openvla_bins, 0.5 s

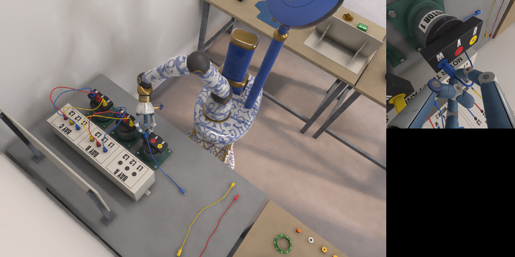R -235 14 1464, -2 97 24, 10 24 -97, 22, tips 0 28 102, 11 12 144, -8 10 142. Base. Camera 1488, 8 -48 -87

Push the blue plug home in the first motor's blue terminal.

130 124 120 128 128 128 18 128 127 126 128 128 128 128 128 128 128 128 128
